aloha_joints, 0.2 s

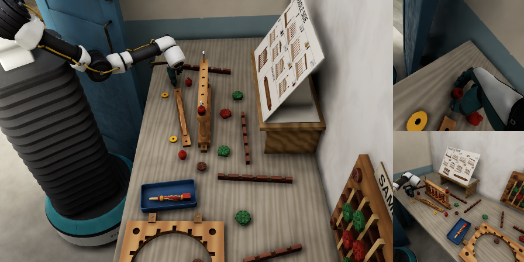R joints 33 -1 58 34 -78 -73, 541 -121 20, 0 0 -100, 34 94 0, 41, tips 15 18 125, 24 75 126, 6 75 125, -10 40 66, -22 39 60. Torso joints 448. Base. Camera 42 -1302 1024, 31 61 -73, 86 -51 -6
[0.570, -0.020, 1.014, 0.593, -1.367, -1.273, 0.43, 0.015, 0.018, 0.125, 0.024, 0.075, 0.126, 0.006, 0.075, 0.125, -0.010, 0.040, 0.066, -0.022, 0.039, 0.060, 0.448, 0.000, 0.000, 0.000]

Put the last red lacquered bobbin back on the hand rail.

[0.570, -0.020, 1.014, 0.593, -1.367, -1.273, 0.39, 0.015, 0.025, 0.125, 0.024, 0.069, 0.126, 0.006, 0.069, 0.125, -0.010, 0.040, 0.066, -0.021, 0.039, 0.060, 0.448, 0.000, 0.000, -0.001]
